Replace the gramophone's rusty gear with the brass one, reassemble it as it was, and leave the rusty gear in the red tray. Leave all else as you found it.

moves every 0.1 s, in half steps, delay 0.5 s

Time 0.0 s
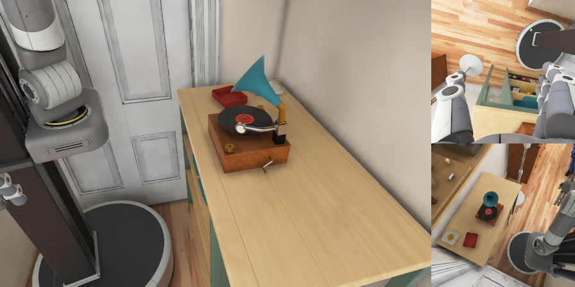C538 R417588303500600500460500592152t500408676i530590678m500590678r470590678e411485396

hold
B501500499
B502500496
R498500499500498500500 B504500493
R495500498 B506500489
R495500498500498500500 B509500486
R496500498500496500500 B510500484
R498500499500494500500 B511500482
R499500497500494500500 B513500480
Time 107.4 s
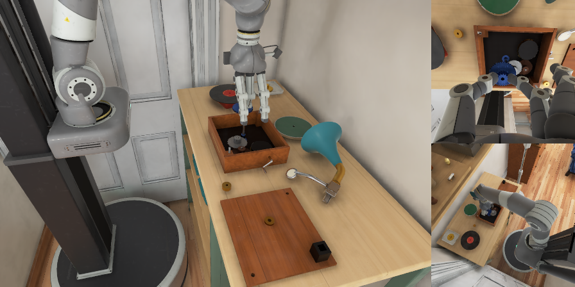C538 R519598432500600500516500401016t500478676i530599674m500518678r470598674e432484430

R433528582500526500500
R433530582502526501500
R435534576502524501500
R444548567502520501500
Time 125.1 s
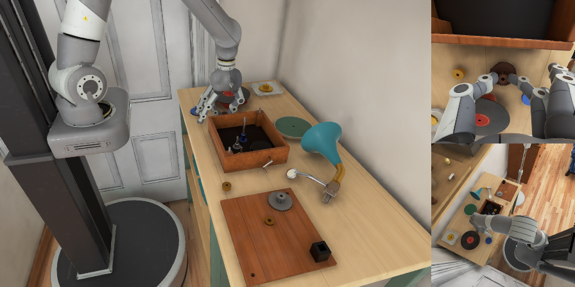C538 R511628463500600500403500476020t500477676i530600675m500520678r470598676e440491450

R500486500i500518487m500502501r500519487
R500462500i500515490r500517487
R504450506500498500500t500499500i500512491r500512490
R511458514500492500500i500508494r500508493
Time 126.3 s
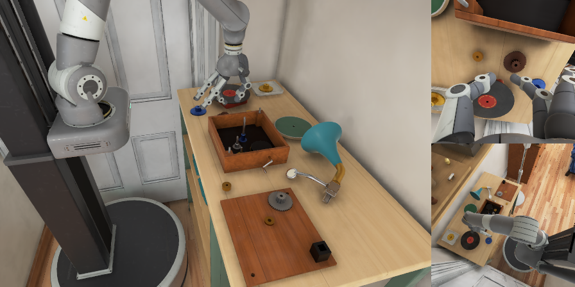C538 R520618475500600501410500456029t500473676i530621660m500525678r470625657e442493453

R566502582503458499500
R564502581503458499500
R563500579501458498500
R563500579501458498500
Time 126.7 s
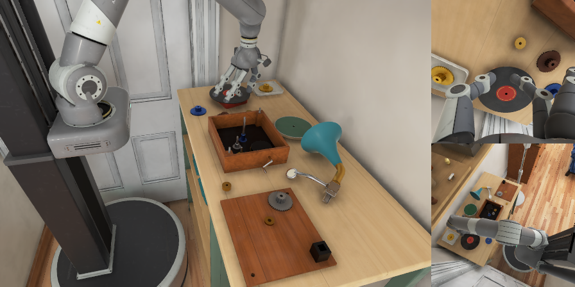C538 R534618493499600500429499430029t500473676i530625657m500525678r470625657e453503462

R556502571503464499500
R545502555503472499500
R530498535503482497500
R514498517503492497500
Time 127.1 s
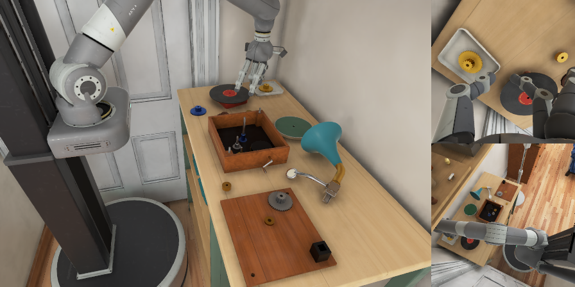C538 R550619513499600499459499409029t500473676i530625656m500525678r470625657e465517469

R503498503501498498500
hold
hold
hold
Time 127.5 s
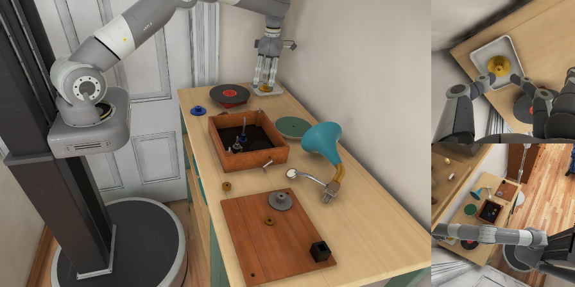C538 R559619523499600500476500403029t500473676i530625656m500525678r470625657e475533474

hold
hold
R501524498
R502544496
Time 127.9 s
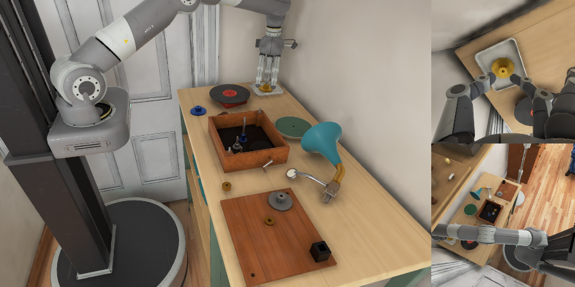C538 R559619524500600500477500403029t500473676i530625656m500525678r470625657e475533474

R501544498
R501528498
R498514499
R500506500
hold
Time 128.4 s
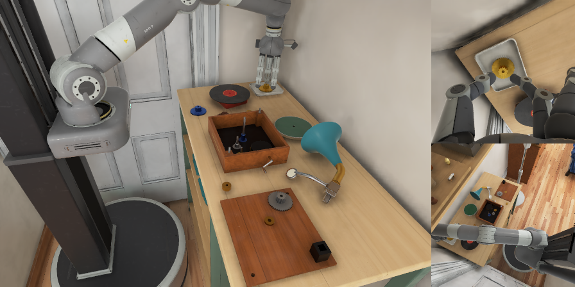C538 R559624523500600500477500403029t500473676i530625656m500525678r470625657e475535474

hold
Rt500503500m500495500
Rt500504500
Rm500495500
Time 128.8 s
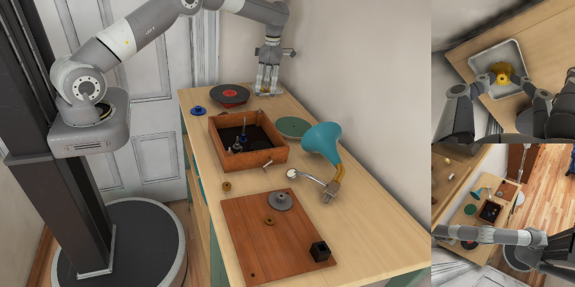C538 R559628523500600500477500403029t500473676i530625656m500525678r470625657e476536475

Rt500504501m500495500
Rt500504500m500495500
Rt500499500m500495500
Rt500502499i500499501m500496498
Rt500506498i500495505m500491496r500495504
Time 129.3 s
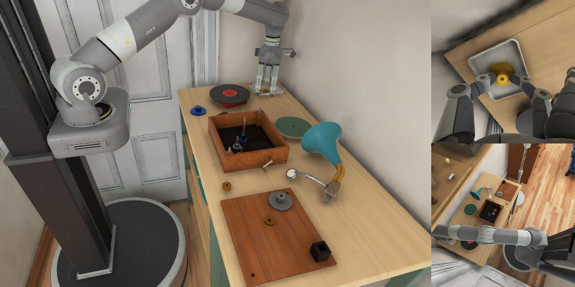C538 R559628523500600500477500403022t500475675i530625656m500521678r470625657e476536475

Rt500510496i500493506m500487494r500493506
Rt500511496i500493506m500487494r500493506
R500496500i500492506m500486495r500492506
R500478500i500492506r500492506
R499458497i500492506r500492506
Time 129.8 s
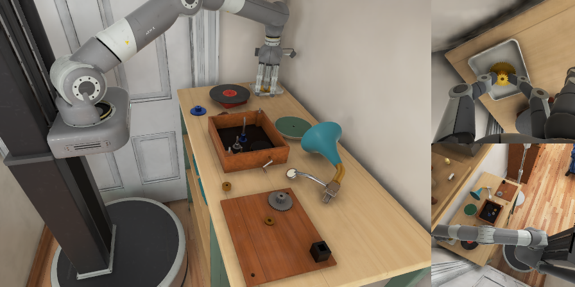C538 R559628523500600500477500403018t500476676i530624657m500518678r470624657e476536475

R497450488502504501500t500509497i500492505r500492505
R493454473500508500500i500492505r500492505
R485464445500514500500i500492505r500492505e479440469
R473470422499520502500i500492505r500492505e471424456
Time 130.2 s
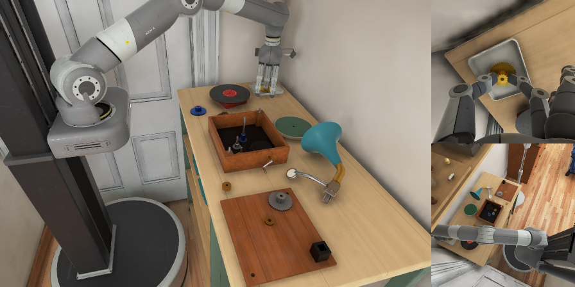C538 R559627523500600500477500403016t500478675i530616664m500517678r470616664e476535475

R470472406499524502500r500492504
R468472400500526500500
R469474398500528500500
R470472397499528502500r500497501
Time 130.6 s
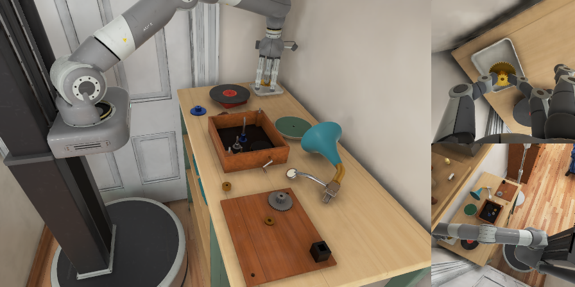C538 R558618519500600500473500404016t500478675i530606671m500517678r470606670e472526470

R470472397499528502500
R468472400497526501500
R466472399497526501500
R470472397499528502500
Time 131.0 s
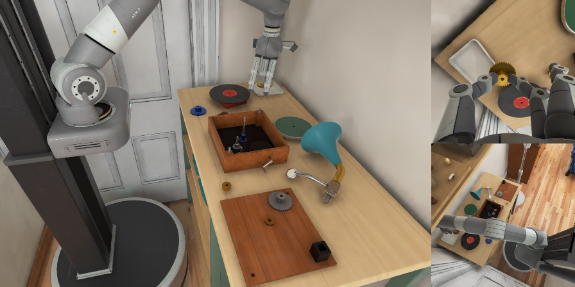C538 R551612498501600501455501410016t500478675i530600675m500517678r470597675e463509460

R470476397499528502500
R470480397499528502500
R469484398499528502500
R469490394497528501500
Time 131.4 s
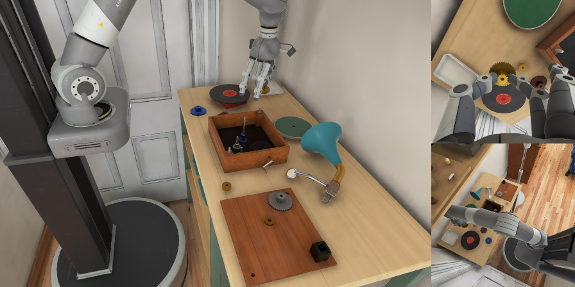C538 R543606473501600501436501423016t500478675i530600675m500517678r470595676e454498450

R468494396497526501500
R468494396499526502500
R468496396499528502500
R468500396499528502500
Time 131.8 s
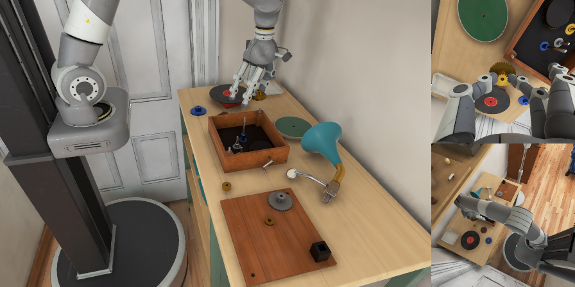C538 R536601450500600501420501440016t500478675i530600675m500517678r470595676e446491441

R470516406499526502500
R474534416497524501500
R482546437497518501500
R488548459500510500500
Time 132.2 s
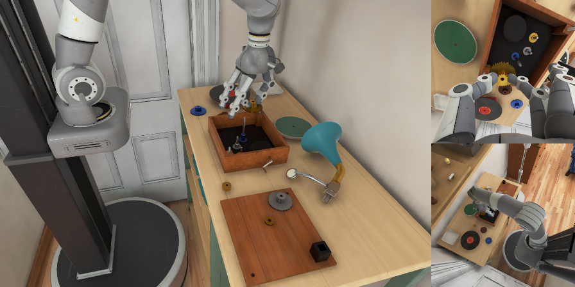C538 R530600430500600501411501455016t500478675i530600675m500517678r470595676e440487433

R493530482500504500500
hold
hold
hold
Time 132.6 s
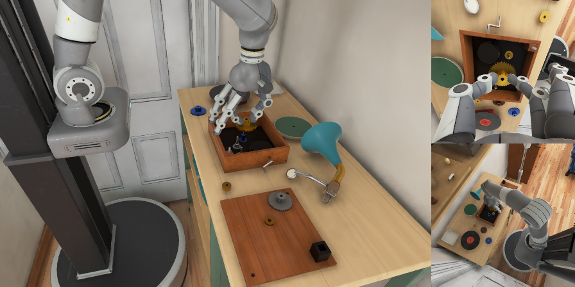C538 R523605410500600501404500473016t500478675i530600675m500517678r470595676e441487430

hold
hold
hold
R500522500497500503500
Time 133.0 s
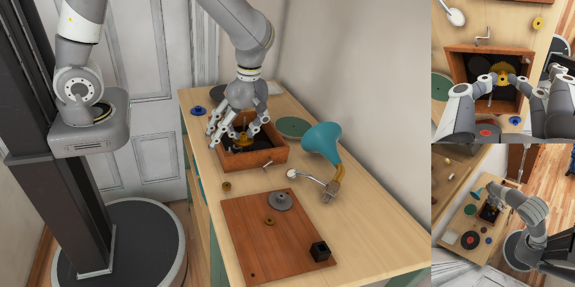C538 R522611406500600501403500476016t500478675i530600675m500517678r470595676e443488430

R499542502496500505500
R499538502
R498524499
R498522499
R500528500
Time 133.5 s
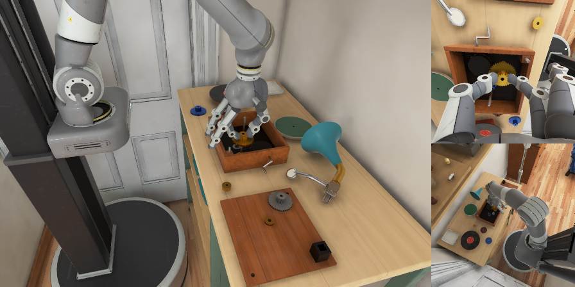C538 R522613406499600500403499476016t500478675i530600675m500517678r470595676e444488430

R500528500
R500522500
R500512500
hold
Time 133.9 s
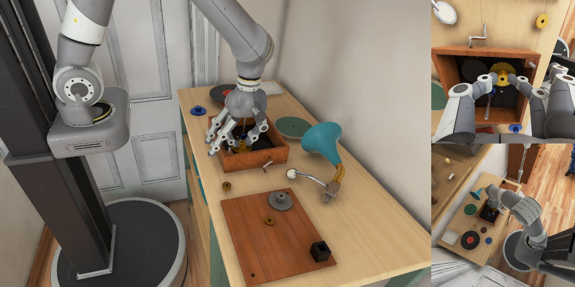C538 R522620406498600499403497476016t500478675i530600675m500517678r470595676e449491432

hold
Rt500504499m500493498
Rt500501500m500499500
Rt500498500m500501500
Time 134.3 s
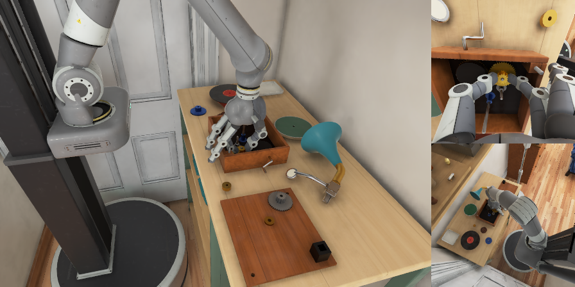C538 R522625406498600499403497476016t500478675i530600675m500517678r470595676e452492433

Rt500497500m500503500
Rt500496500m500504500
Rt500494500i500507496m500507499r500508496
Rt500492501i500514491m500505500r500516491
Rt500491501i500514491r500517491
Rt500490502i500514491m500505501r500516490
Rt500489502i500513490r500514490
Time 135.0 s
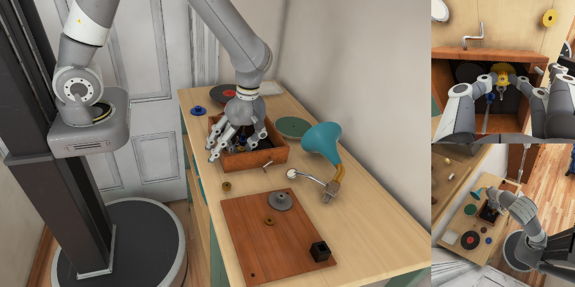C538 R522625406498600499403497476019t500477675i530600675m500520678r470595676e452492433

R502486501t500488503i500510492m500506501r500511491
R502458501t500487503m500507501r500508493
R503440497t500488503i500505496m500506501
R505436489t500500501m500501500
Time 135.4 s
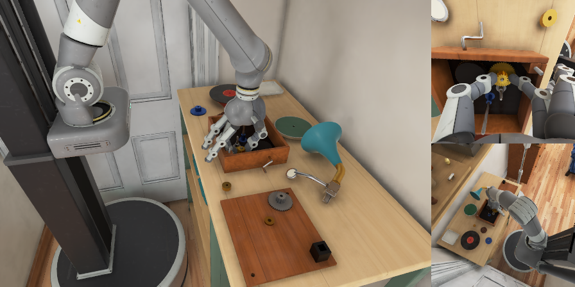C538 R521625406497600499403497476022t500476674i530614666m500522678r470612667e452492433

R515448472t500506499m500498500r500501499
R525466450500500500500t500508499
R534488430i500502498r500501500
R542506416501500498500
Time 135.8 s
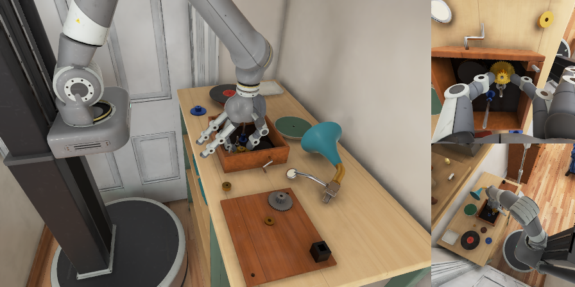C538 R522617406498600499403498476039t500465677i530623658m500528678r470623658e447490432

R545518409
R544524406
R543526408501500498500e560538459
R544524410i500503497
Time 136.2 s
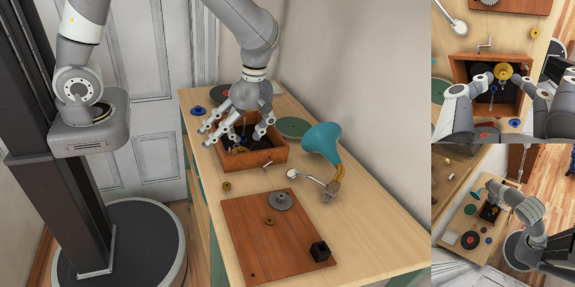C538 R526609398498600499403498476033t500470677i530623659m500526678r470624657e449490429

R539520419500502496500
R530518437
R520510461
R509504484
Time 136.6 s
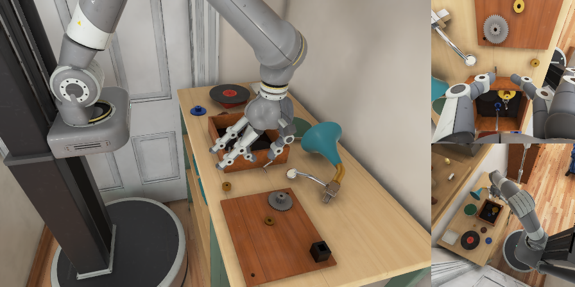C538 R536614375498600500403498476031t500471676i530623659m500526678r470625657e463498422

hold
hold
hold
hold
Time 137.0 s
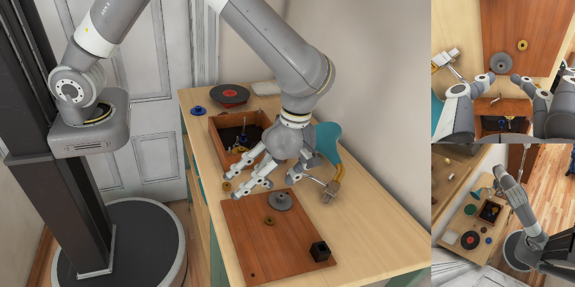C538 R543618361500600500403500477031t500471676i530622659m500526678r470625657e472505415

hold
hold
R500522500500498500500
R499542502
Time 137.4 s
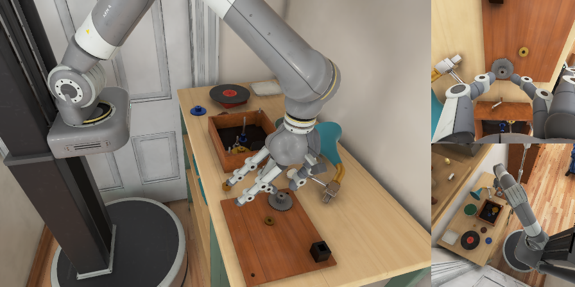C538 R544618361500600500403500477031t500471676i530622659m500526678r470625657e472505415

R501544503
R502528501
R499514502
hold
R500500500
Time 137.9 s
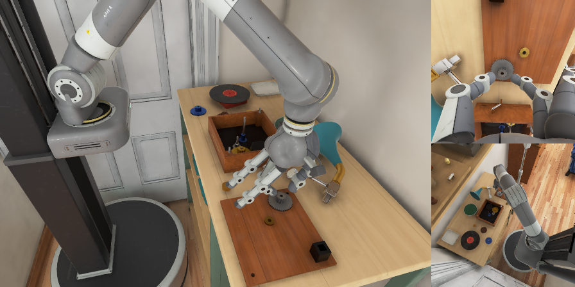C538 R544624361500600500403500476031t500471676i530622659m500526678r470625657e474507414

hold
Rt500505500i500502498m500495500
Rt500506500m500494500
Rt500506500
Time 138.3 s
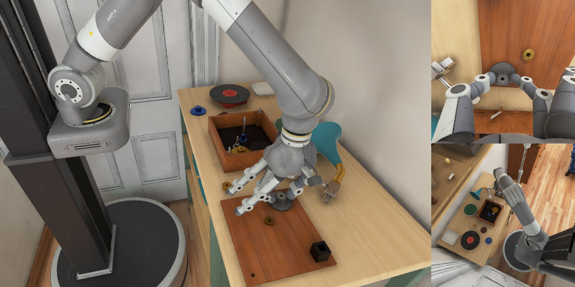C538 R544626361500600500403500476031t500471676i530622659m500526678r470625657e475509414

Rt500506500m500494500
Rt500506500m500494500
Rt500502499m500499499
Rt500505498i500502498m500494497r500499501
Rt500508497i500499501m500488495r500495504
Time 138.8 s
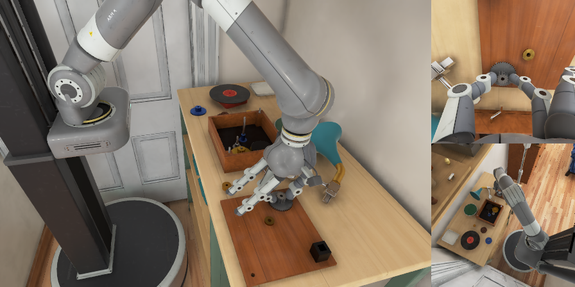C538 R544627361500600500403500476021t500476676i530621660m500520678r470625657e475509414

R498496499t500510496i500494504m500484494r500492507
R500480500i500492506r500492506
R499464502t500510496i500492506r500492506
R494458513i500492505r500492506
R489460526502500501500i500492505m500484494r500492505
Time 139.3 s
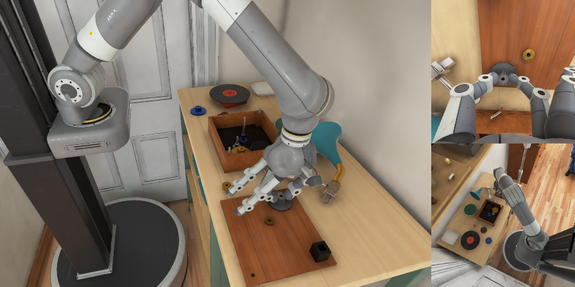C538 R544627361500600500403500476017t500479676i530620661m500519678r470622659e475509414

R479462547i500492505r500492505
R469462569i500492505r500492505
R461458583i500492505r500492505
R460458585i500494503r500492505
